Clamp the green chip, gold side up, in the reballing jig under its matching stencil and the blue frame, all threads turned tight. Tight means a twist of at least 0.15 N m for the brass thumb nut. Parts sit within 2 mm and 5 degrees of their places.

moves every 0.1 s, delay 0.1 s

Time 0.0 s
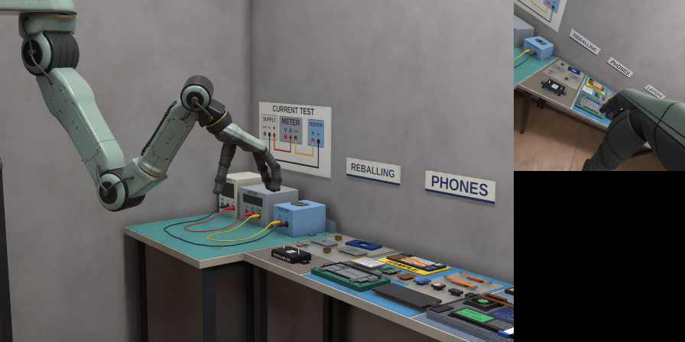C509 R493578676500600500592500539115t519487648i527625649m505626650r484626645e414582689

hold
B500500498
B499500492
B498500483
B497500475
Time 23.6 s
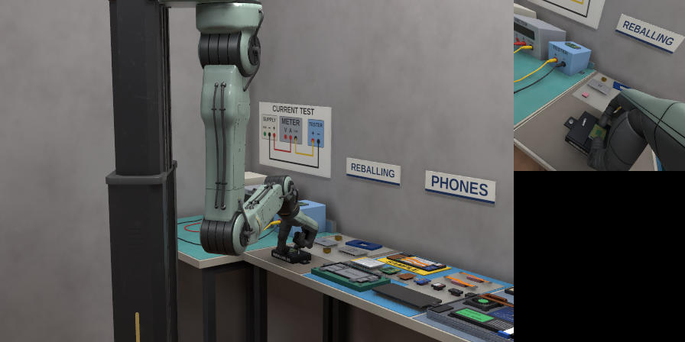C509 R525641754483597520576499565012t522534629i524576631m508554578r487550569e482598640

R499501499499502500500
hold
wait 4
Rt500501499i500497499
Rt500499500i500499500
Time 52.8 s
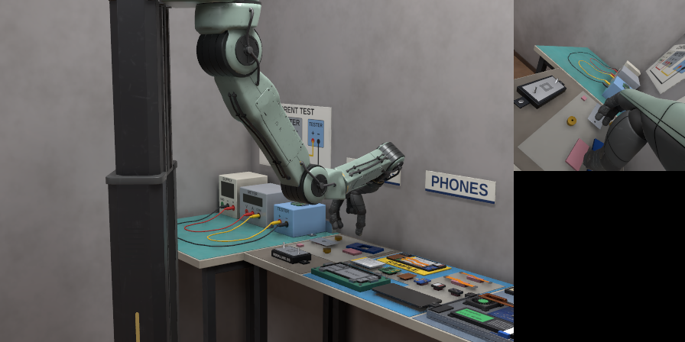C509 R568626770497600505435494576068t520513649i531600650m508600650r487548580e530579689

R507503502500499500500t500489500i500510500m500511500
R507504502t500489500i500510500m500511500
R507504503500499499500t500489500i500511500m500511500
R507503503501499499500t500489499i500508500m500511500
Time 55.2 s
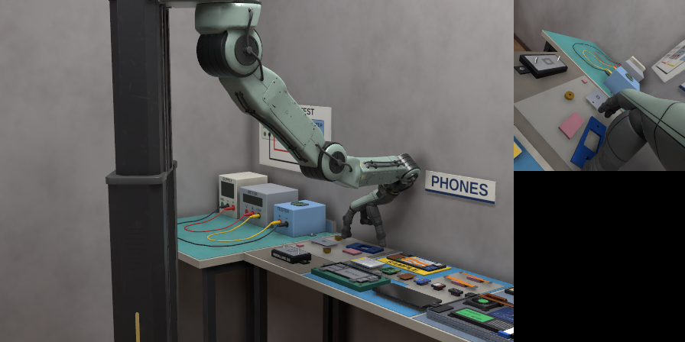C509 R581636775500600506429496570115t519489648i531623650m508623650r487548580e542566698

R500500500500499500500
hold
hold
hold
R500505499
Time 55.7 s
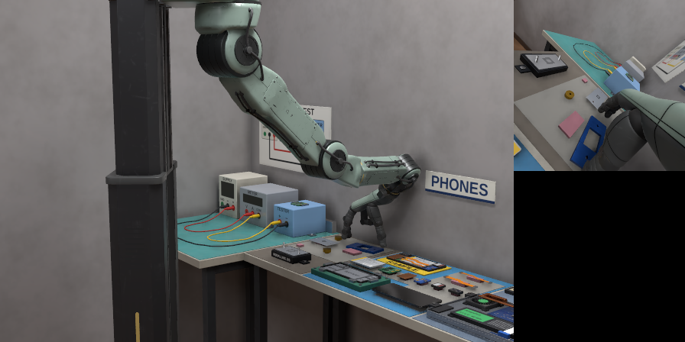C509 R581636775500600506428496570115t519489648i531623650m508623650r487548580e543565699

R499510499
R499511499
R499510500
R499508500
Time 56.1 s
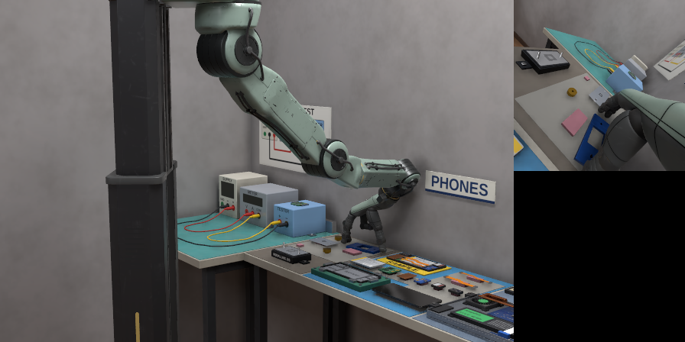C509 R581640775500600506428496570115t519489648i531623650m508623650r487548580e543564699

R500506500
hold
R500503499500499500500
hold
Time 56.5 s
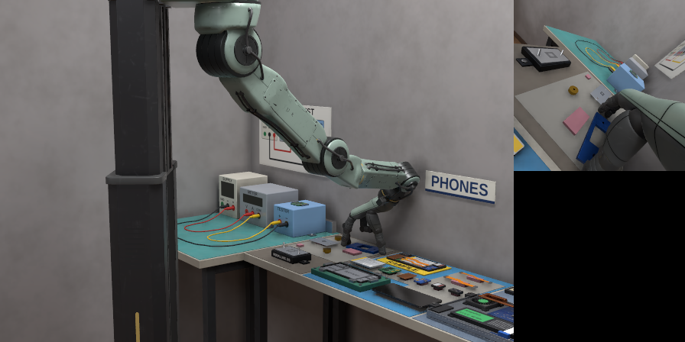C509 R580642775500600506428496570115t520488648i531623650m508624650r487548580e544563700

R500503500500500500500
hold
hold
Rt499506501i500497500m500498500
Rt499509501i500494500m500495500
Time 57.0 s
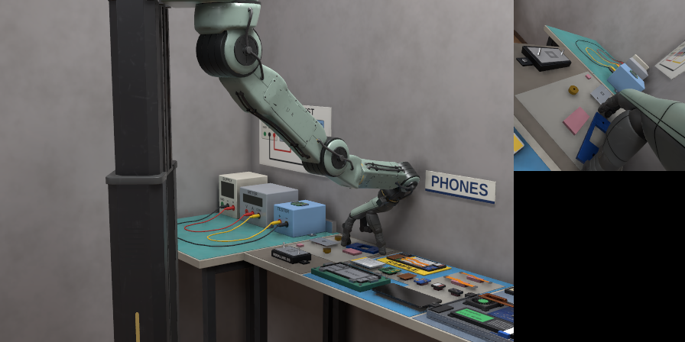C509 R580642775500600506428496569115t520488648i531623650m508624650r487548580e544563700

hold
Rt499509501i500495500m500494500
Rt499509501i500494500m500494500
Rt499509501i500494500m500494500
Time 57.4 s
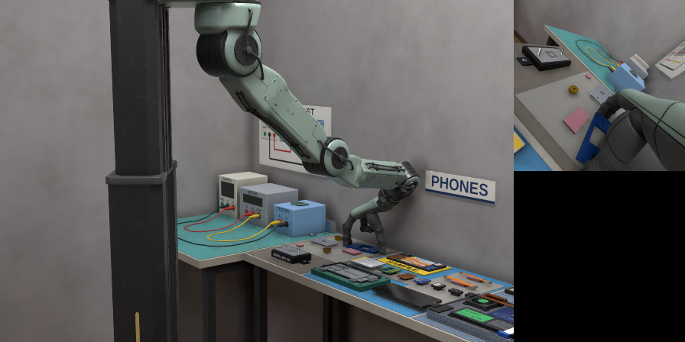C509 R581642775501600505428497570108t520491648i531617650m508620649r487548580e544563700

Rt500503501i500494500m500494500
Ri500500501m500494501
Rm500494501
Rm500495500
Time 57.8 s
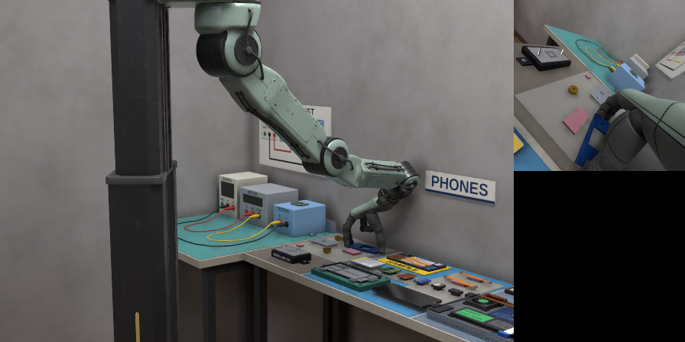C509 R581642775501600505428497569102t520492648i531613650m508614649r487548580e544563700

Ri500501500m500499500
Rt500511502i499498500m500497500r500500499
Rt500519503i499494501m500493500r500500496
Rt500526503i499490501m500490500
Rm500490500r500500496
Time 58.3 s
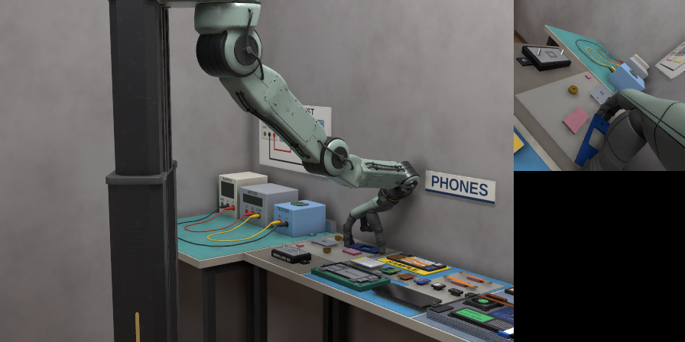C509 R581642775501600505428497569100t520494649i531613651m508612650r487548577e544563700

Rm500490500r500500497
Rr500500497
Rr500500497
Rr500501497
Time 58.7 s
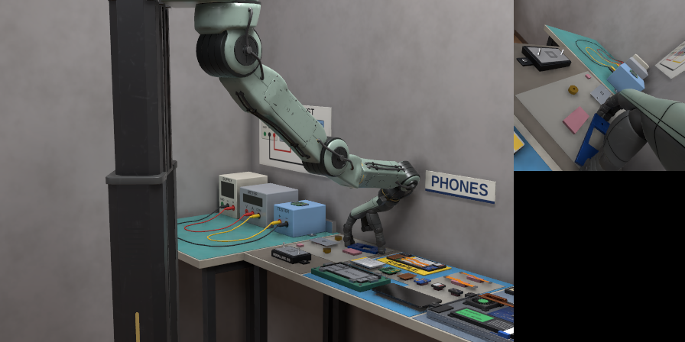C509 R581642775501600505428497569099t520494649i531612651m508612650r487548573e544563700

Rr500501497
R498503499
R498501499r500501497
R499499500
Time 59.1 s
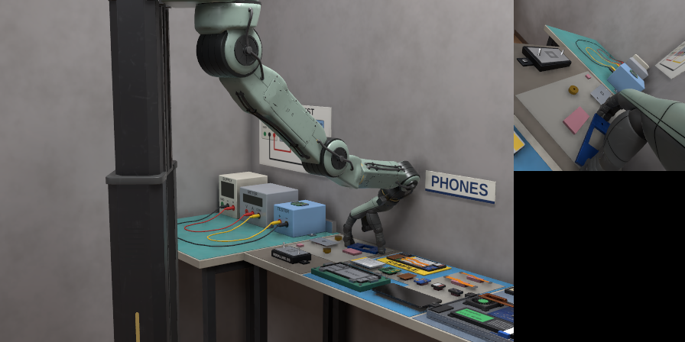C509 R581642775501600505428497569099t519494649i530612651m508612650r487550570e544563699

R499497500
R499495500t501523502r499502499
R500493500
R500493500t500516501i500493501m499488499
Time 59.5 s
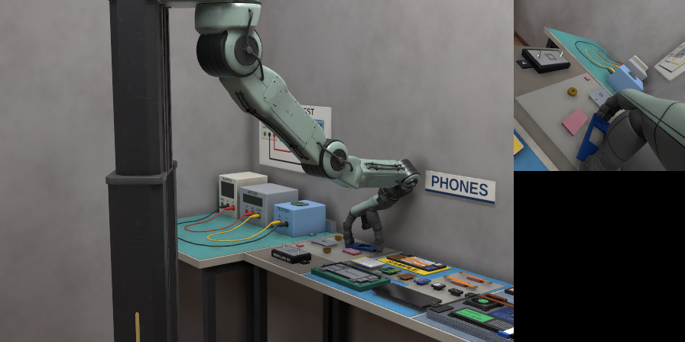C509 R580640775500600506428496569090t520502650i530608651m508612650r486551567e543564699

R500492500i500495500m499486498
R500494499
hold
R500499500
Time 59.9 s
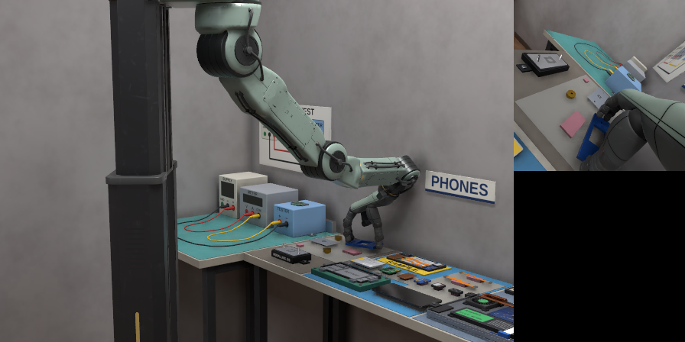C509 R580637775500600506428496569090t520501650i530608651m508612650r486552567e542565698

hold
hold
hold
R500495500
R499491499
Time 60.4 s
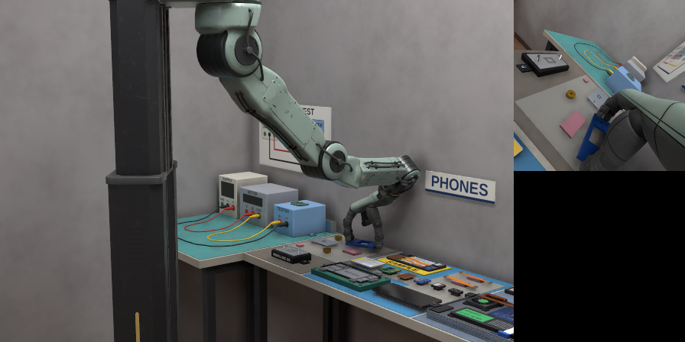C509 R580637775500600506428496569090t520501650i530608651m508612650r486552567e543565698

R494490497500501500500
R487490495500502501500
R478491492501503501500
R471491489501503501500
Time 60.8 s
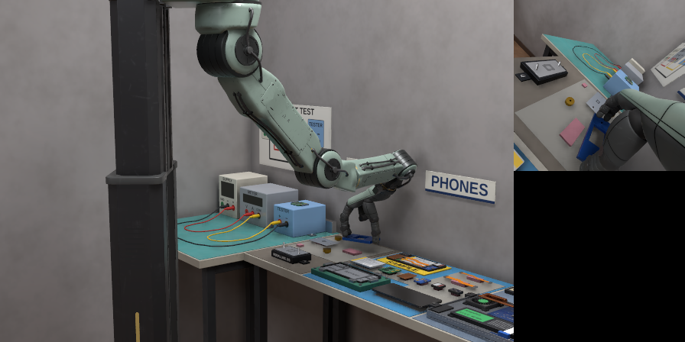C509 R577632773500600506430496571090t520501650i530608651m508612650r486552567e539570696

R465492486500503501500
R462493485500503502500
R459495484500503502500
R457497483500504502500t499515500i501496500m500487499
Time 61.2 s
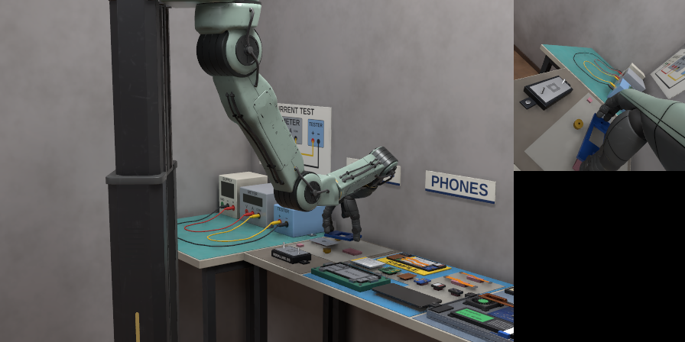C509 R561629767499600507433494574090t520501650i530608651m508612650r486552567e526582686

R456498483500504502500
R456498483500503502500t499517500i501495500m500486499
R458499484500503502500
R461501484500504502500t500518500i500494500m500485498
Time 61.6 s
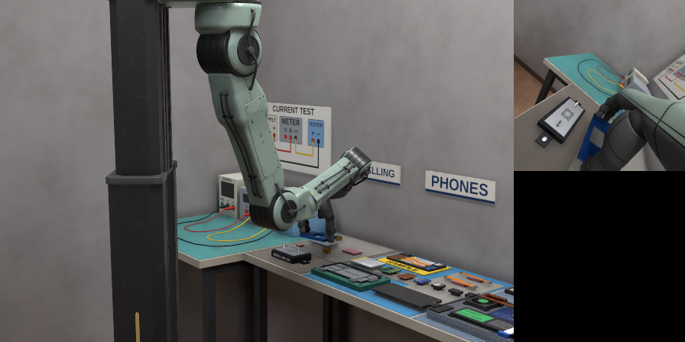C509 R541628759498600507438493578090t519501649i531607651m508611650r486552567e510592675

R466502486501503502500
R471502489501503502500
R479502492
R486503495500501501500
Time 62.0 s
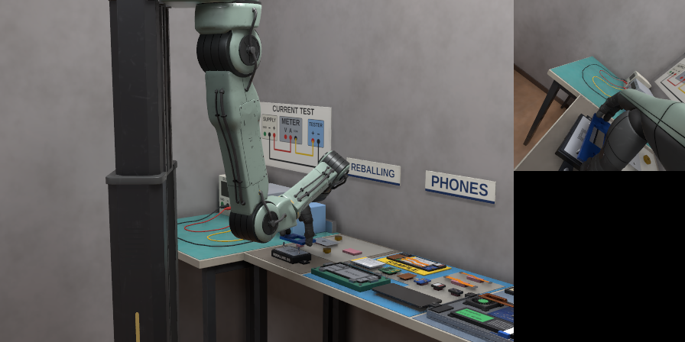C509 R527628753496600509442491581090t519500649i531607650m508611650r486552567e499597664

R492503497500501501500
R496501498
R498500499
hold
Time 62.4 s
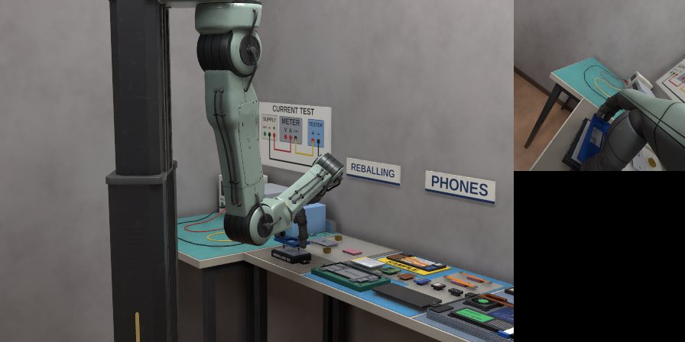C509 R524629752495600509443490582090t518500649i531607650m508611650r486552567e495597661

hold
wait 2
R500501500500501501500t501518501m499485499
R500502500501502501500
R499503500
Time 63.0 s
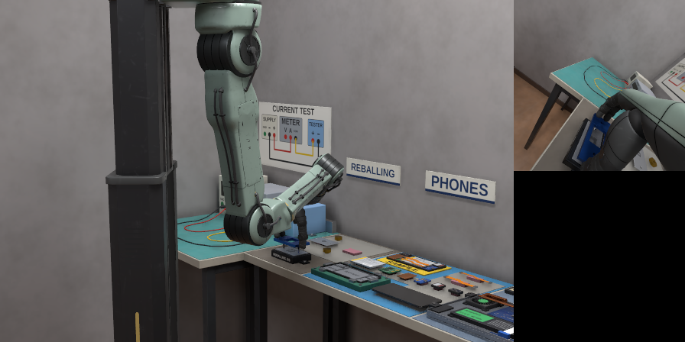C509 R524630752495599509444490582090t519500649i531607650m508611650r486552567e495597661

R499504500
R500505500
R500505500
R500507500
